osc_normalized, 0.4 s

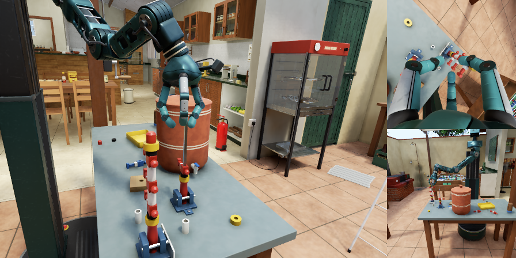R 316 -590 315, -12 -40 -91, -96 -20 21, 35, tips 0 -26 153, 22 13 152, -22 13 153. Base. Camera 127 -1066 456, 40 87 -30, 91 -41 4

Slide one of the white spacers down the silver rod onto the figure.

[0.000, -0.003, -0.064, 0.000, 0.000, 0.000, 0.52, 0.000, 0.000, 0.000, 0.000, 0.000, 0.000, 0.000, 0.000, 0.000, 0.000, 0.000, 0.000]
